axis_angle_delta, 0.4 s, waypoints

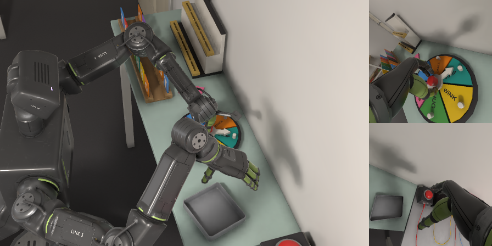R 533 -218 322, 0 0 -100, 100 0 0, 96, tips 15 -12 123, 21 106 124, 4 106 125, -13 107 122, -28 104 102. L 537 178 55, 0 0 -100, -25 -97 0, 39, tips 14 -20 124, 24 -74 125, 6 -74 125, -10 -41 61, -22 -40 55. Camera 340 -1017 1478, 6 65 -76, 100 -7 2

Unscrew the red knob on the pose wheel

right position: 0.1 0.0 0.0; rotation: -0.93 -0.37 -0.02 0.1
left rotation: -0.01 0.01 -1.00 50.0; gripper: 3.9; thumb: 0.0 0.0 0.0; index: 0.0 0.0 0.0; middle: 0.0 0.0 0.0; ring: 0.0 0.1 0.5; little: 0.1 0.0 0.4
